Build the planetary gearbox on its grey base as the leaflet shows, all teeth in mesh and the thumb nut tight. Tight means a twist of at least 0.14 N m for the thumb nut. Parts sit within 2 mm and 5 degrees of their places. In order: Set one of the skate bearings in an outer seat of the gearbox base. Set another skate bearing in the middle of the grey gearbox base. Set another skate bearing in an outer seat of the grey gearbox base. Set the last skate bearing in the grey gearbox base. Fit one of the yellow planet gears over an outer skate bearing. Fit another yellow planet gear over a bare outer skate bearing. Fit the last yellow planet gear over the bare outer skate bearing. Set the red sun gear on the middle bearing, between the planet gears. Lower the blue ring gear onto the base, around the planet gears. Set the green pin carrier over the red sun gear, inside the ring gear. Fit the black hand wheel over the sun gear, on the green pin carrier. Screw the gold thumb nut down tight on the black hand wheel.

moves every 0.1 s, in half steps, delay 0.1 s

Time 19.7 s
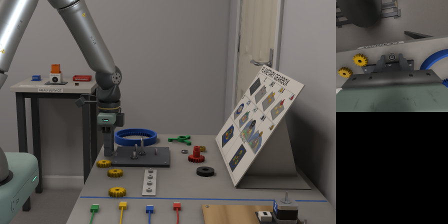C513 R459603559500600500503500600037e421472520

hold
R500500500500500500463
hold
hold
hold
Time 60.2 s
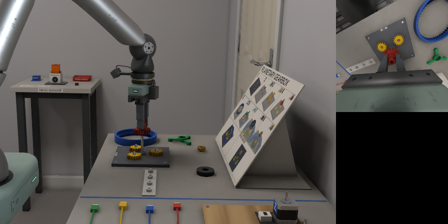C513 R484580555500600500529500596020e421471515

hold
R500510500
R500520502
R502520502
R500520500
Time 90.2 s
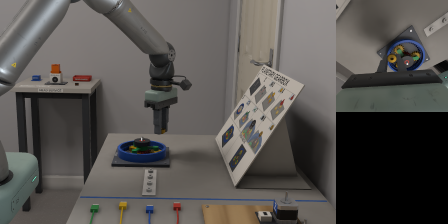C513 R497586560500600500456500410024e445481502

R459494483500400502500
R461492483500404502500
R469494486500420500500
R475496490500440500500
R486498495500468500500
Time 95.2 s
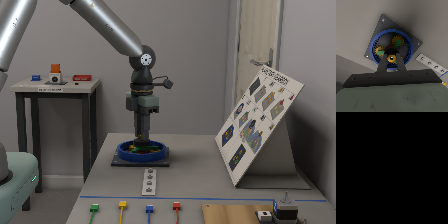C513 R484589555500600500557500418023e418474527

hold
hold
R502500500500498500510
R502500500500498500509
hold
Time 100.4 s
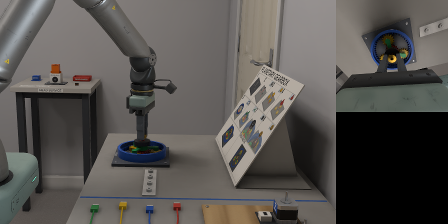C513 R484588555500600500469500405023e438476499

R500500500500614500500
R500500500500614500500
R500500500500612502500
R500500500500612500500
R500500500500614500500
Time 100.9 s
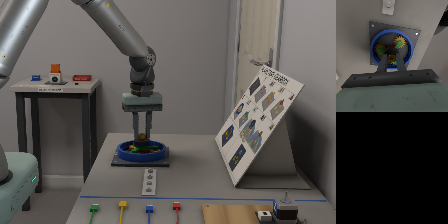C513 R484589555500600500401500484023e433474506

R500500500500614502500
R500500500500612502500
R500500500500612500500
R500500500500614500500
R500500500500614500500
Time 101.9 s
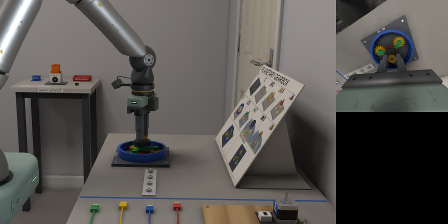C513 R484589555500600500545500589023e425473517

R500500500500612500500
R500500500500614500500
R500498500500612500500
R500498500500612500500
R500498500500614500500
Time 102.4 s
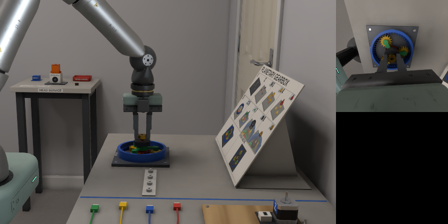C513 R484589555500600500600500502023e422473522

R500498500500612500500
R500498500500596500500
R500498500500580500500
R500498500500558500500
R500498500500538500510
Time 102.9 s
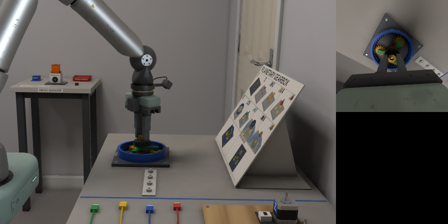C513 R484589555500600500563500422023e419474527

R500498500500518500509
hold
R500500500500500500500
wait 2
R500502500500452500500
R500502500500402500500
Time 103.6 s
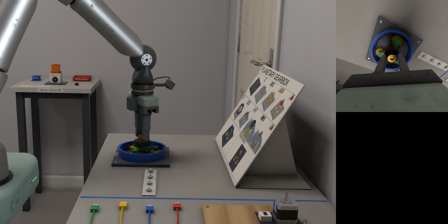C513 R484588555500600500557500418032e418474528

R500500498500388500500
R500498500500388500500
R500500500500388500500
R500500500500388500500
R500500500500386500500
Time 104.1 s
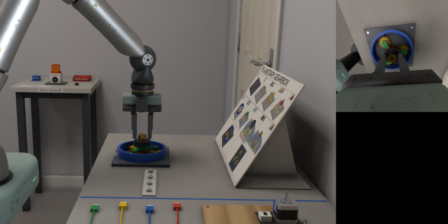C513 R484589555500600500599500511032e422473523

R500500500500386500500
R500500500500388500500
R500500500500388502500
R500500498500388502500
R500500500500386500500
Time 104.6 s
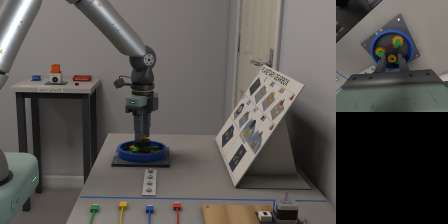C513 R484589555500600500536500593032e425473517

R500500500500386500500
R500500500500388500500
R500500500500388500500
R500500500500386500500
R500500500500386502500
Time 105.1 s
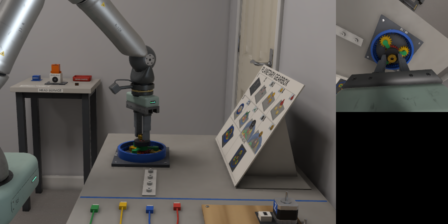C513 R484589555500600500433500574032e428473512

R500500500500388500500
R500500500500388500500
R500500500500388500500
R500500500500388500500
R500500500500386500500
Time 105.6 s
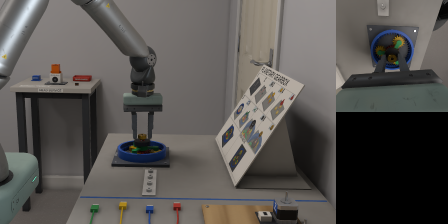C513 R484588555500600500403500475032e433474506

R500500500500386500500
R500500500500388500500
R500500500500388500500
R500502500500388500500
R500502500500388500500
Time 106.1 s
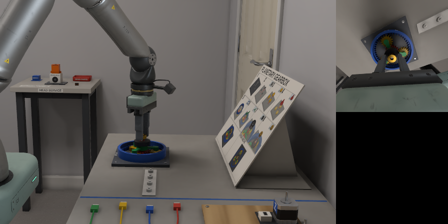C513 R484588555500600500478500402032e437476499

R500500500500390500500
R500500500500402500500
R500500500500420500500
R500500500500442502500
R500500500500462500467
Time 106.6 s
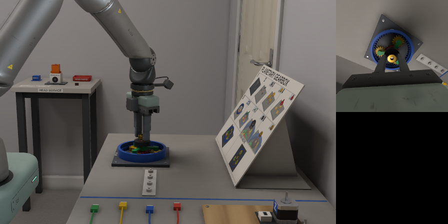C513 R484589555500600500564500423032e443479492

R500500500500482500500
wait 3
R500500498500500500500
hold
hold
R500500498500548500500
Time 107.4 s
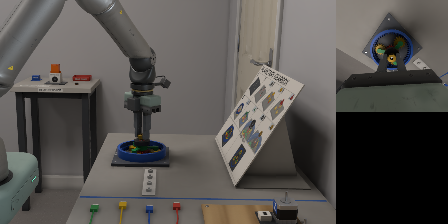C513 R484589555500600500573500431023e445480491

R500500498500598500500
R500500498500614500500
R500500500500614500500
R500500500500614500500
R500500500500614500500
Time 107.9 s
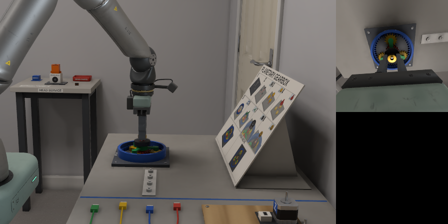C513 R484589555500600500490500400023e440477497

R500500500500614500500
R500500500500614500500
R500500500500612500500
R500500500500612500500
R500500500500614500500
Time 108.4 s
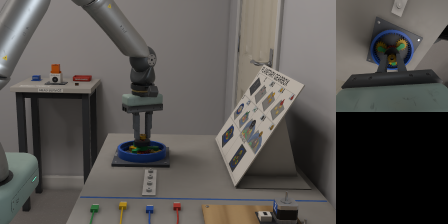C513 R484589555500600500407500463023e434475504

R500500500500614500500
R500500500500612500500
R500500500500612500500
R500500500500614500500
R500498500500614500500
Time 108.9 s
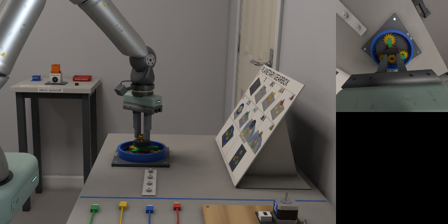C513 R484589555500600500425500566023e430473510

R500498500500612500500
R500498500500612500500
R500498500500614500500
R500498500500614500500
R500498498500612500500
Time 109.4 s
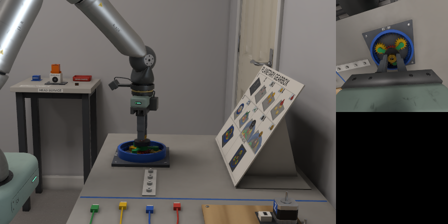C513 R484589555500600500524500597023e426473515

R500498498500612500500
R500498498500614500500
R500498498500614500500
R500498498500612500500
R500498498500612500500
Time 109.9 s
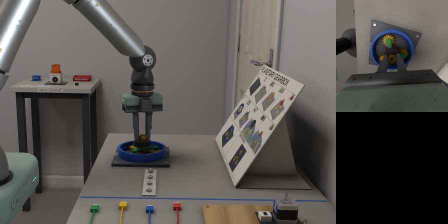C513 R484589555500600500597500523023e423473521

R500498498500614500500
R500498498500610500500
R500498498500598500500
R500498498500580500500
R500498498500558500500
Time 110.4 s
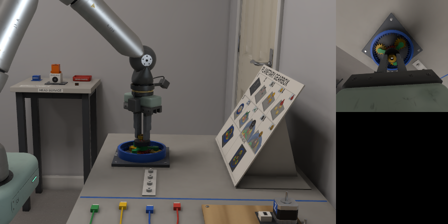C513 R484589555500600500572500430023e419474526

R500498498500538500510
R500498498500520500500
hold
hold
hold
hold
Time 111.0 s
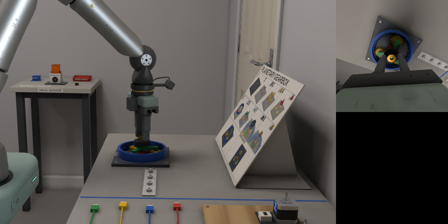C513 R484589555500600500552500415033e418474528

R500500500500450500500
R500500500500402500500
R500500500500390500500
R500500502500388500500
R500500500500388500500
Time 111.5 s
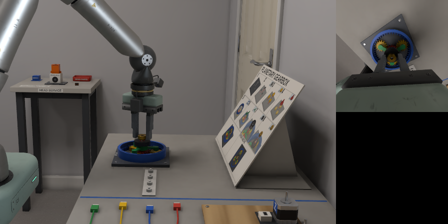C513 R484589555500600500595500468033e420474524

R500500500500388500500
R500500500500388500500
R500500500500388500500
R500500500500386500500
R500500500500386500500
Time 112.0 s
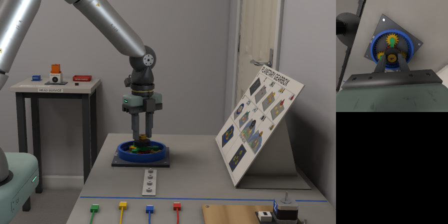C513 R484589555500600500572500569033e424473519

R500500500500388500500
R500498500500388500500
R500500500500388500500
R500500500500388500500
R500500500500386500500
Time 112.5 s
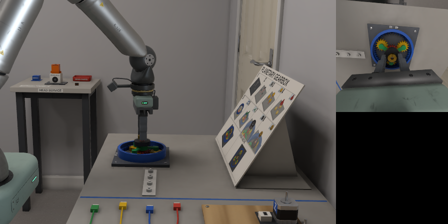C513 R484589555500600500472500596033e427473513

R500500500500388500500
R500500500500388500500
R500500500500388500500
R500500500500388500500
R500500500500388500500
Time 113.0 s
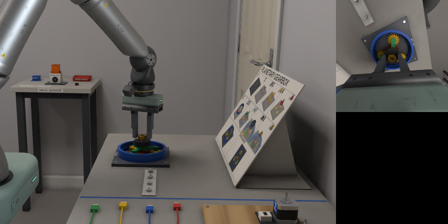C513 R484588555500600500402500519033e431474508

R500500500500388500500
R500500500500386500500
R500500500500386500500
R500500500500388500500
R500500500500388500500e513504481
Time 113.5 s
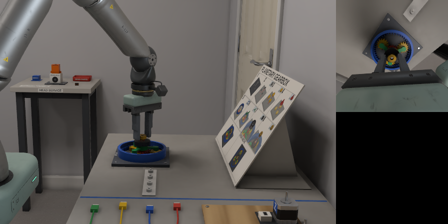C513 R484588555499600500438500422033e436475502

R500500500500388500500
R500502500500388500500
R500502500502390500500
R500500500502404500500
R500500500500420500500
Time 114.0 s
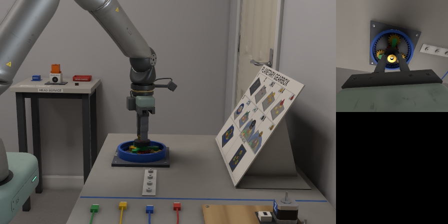C513 R484589555500600500538500408033e441478495

R500500500500442500500
R500500500500464500467
R500500500500482500500
hold
hold
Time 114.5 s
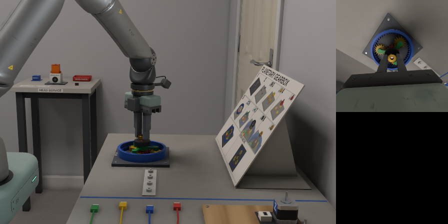C513 R484588555500600500572500430023e444480491

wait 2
R500500500500546500500
R500500500500590500500
R500500500500604500500
R500500500500606500500
R500500500500606500500
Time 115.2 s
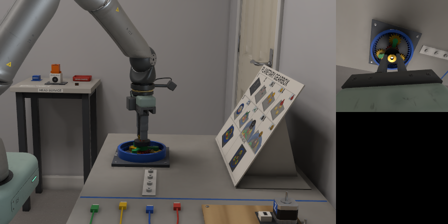C513 R484589555500600500525500403023e441477496

R500500500500604500500
R500500498500604500500
R500500498500604500500
R500500498500606500500
R500500500500606500500
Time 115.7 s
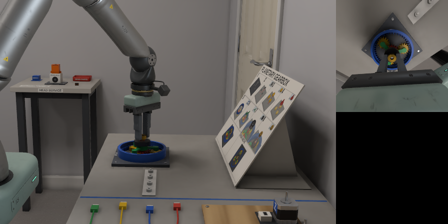C513 R484589555500600500431500428023e435475502

R500500500500606500500
R500500498500604500500
R500500498500604500500
R500500498500606500500
R500500500500604500500
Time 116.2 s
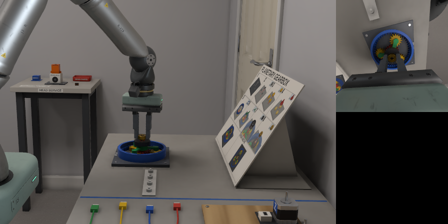C513 R484589555500600500402500521023e431473508

R500500500500604502500
R500500500500606502500
R500500498500606500500
R500500498500604500500
R500500498500604500500
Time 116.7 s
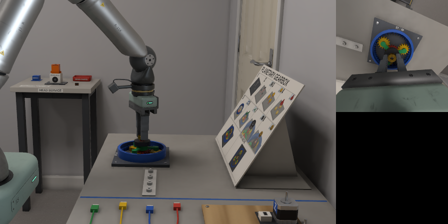C513 R484589555500600500467500594023e428473513

R500498500500606500500
R500498500500606500500
R500498500500606500500
R500498498500604500500
R500498500500604500500
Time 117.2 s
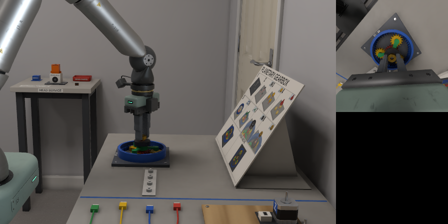C513 R484589555500600500563500578023e424473518

R500498500500606500500
R500498500500606500500
R500498500500604500500
R500498500500604500500
R500498500500604500500
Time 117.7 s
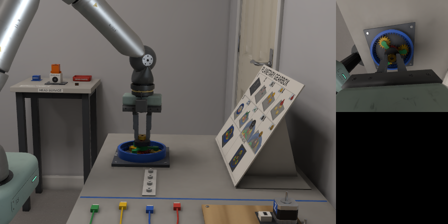C513 R484589555500600500599500488023e421473523

R500498500500596500500
R500500500500582500500
R500500500500560500500
R500500500500538500500
R500500498500520500500
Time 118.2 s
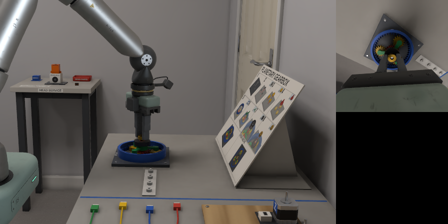C513 R484589555500600500560500420024e418474528

hold
hold
R500500500500502500513
hold
hold
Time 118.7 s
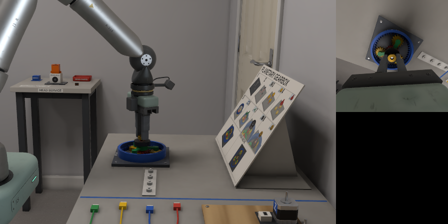C513 R484589555500600500553500415034e418474528

hold
R500498500
R500488500
R500472500500496500522
R500444500500482500500
R500422500500468500540
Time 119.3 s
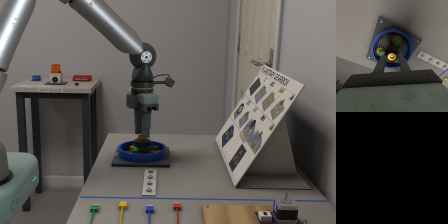C513 R484586555500600500553500415036e417473527

R500408498500458500526
R500404500500454500527
R500414500500458500500
R500428500500464500507
R500450500498474502500
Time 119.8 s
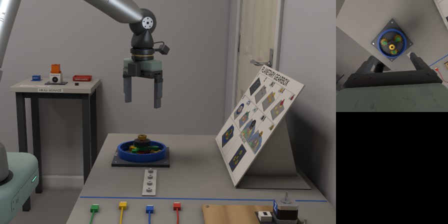C513 R484561555500600501581500441103e410468516

R500470500498486502500
R502488500500494500500
hold
hold
hold
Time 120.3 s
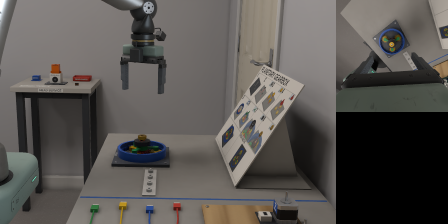C513 R484553555500600500588500453110e409467514

hold
hold
hold
hold
hold
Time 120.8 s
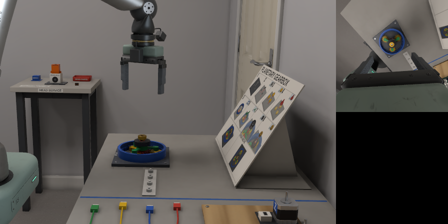C513 R484554555500600500588500452110e409467514

hold
hold
hold
hold
hold
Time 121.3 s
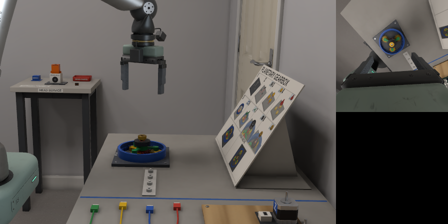C513 R484554555500600500588500452110e409467514

done
